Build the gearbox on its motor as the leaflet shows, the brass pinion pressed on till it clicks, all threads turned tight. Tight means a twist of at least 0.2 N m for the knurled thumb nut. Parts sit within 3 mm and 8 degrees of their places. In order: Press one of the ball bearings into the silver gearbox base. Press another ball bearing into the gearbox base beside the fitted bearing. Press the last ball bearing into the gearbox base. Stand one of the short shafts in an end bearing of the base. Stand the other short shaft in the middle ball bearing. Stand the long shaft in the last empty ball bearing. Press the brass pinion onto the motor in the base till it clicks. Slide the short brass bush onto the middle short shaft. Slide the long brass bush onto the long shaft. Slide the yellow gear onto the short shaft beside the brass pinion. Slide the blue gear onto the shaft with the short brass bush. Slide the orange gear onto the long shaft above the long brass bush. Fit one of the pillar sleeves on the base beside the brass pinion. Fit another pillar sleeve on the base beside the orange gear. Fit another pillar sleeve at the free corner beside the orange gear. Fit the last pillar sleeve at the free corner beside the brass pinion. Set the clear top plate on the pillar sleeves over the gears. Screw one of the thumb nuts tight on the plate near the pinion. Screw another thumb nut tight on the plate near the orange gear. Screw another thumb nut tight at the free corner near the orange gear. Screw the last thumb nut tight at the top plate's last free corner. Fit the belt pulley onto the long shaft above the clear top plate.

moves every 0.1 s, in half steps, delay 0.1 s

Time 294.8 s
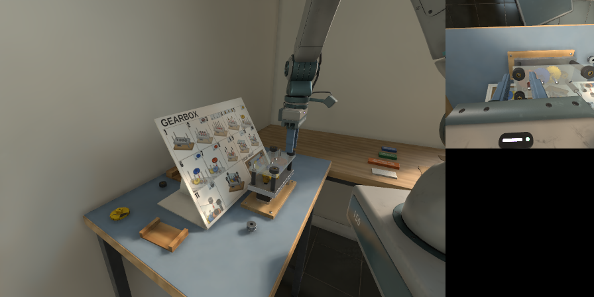C522 R550558398499600500451500413035e551435339

R434426484500444500500
R425430480500440500500
R420434480500440500500
R417436478500440500509
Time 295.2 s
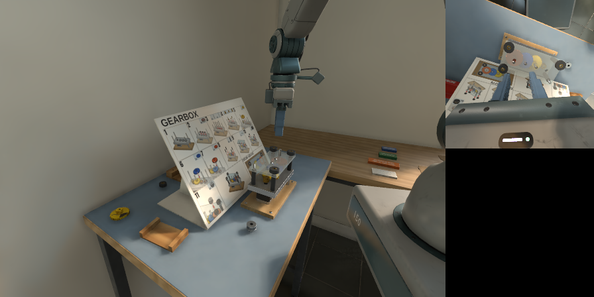C522 R536543395500600500488500401035e557430330

R417436478500440500500
R414438478500440500500
R414438478500438500500
R414438478497438501500
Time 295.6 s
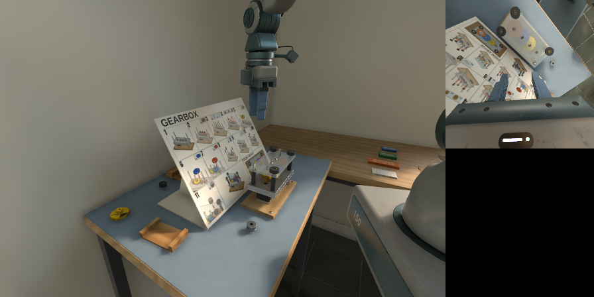C522 R519530391500600500530500405044e559428325

R414440478497440501500
R416442479500440500500
R416450479500442500500
R420458480500448500500
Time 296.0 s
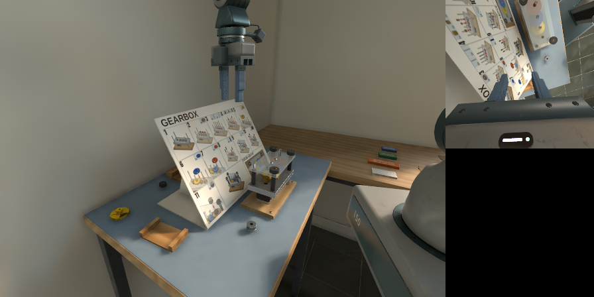C522 R501518386501600500568500426044e556429324

R439482484499462502500
R460502491499476502500
R482508495500488500500
hold
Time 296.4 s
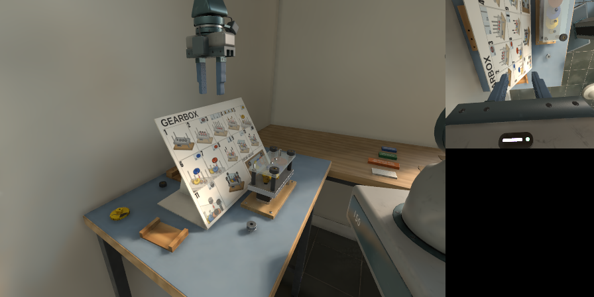C522 R490515383500600499584499445044e551431325

hold
hold
hold
hold
B504500500
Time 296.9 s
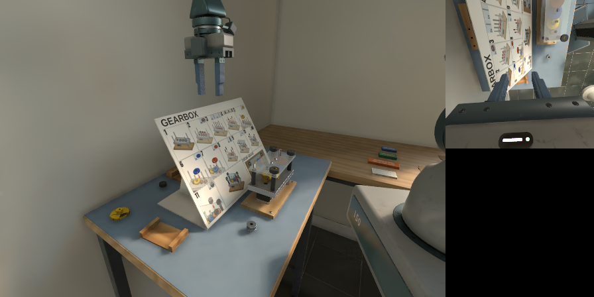C522 R490515383501600500584499446044e551432325

B517500500
B533500500
B543500500
R494504501 B541500500
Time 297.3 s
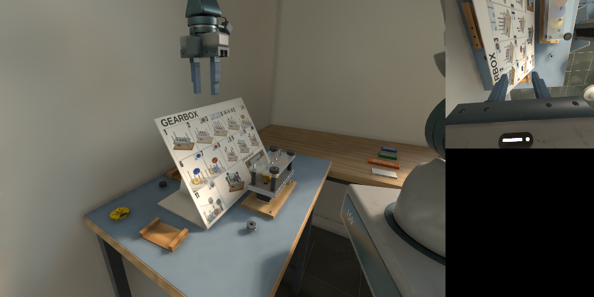C522 R485514385500600500584500446044e545431326

B529500500
hold
hold
hold
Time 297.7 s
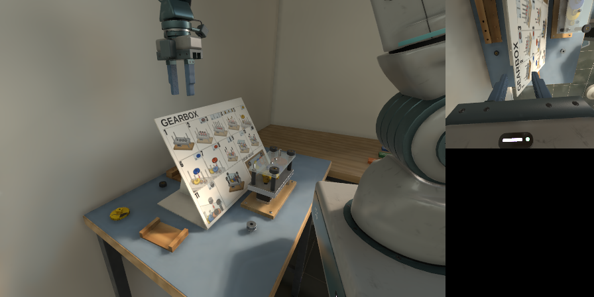C522 R471515388501600500584499446044e532432330

hold
hold
hold
hold
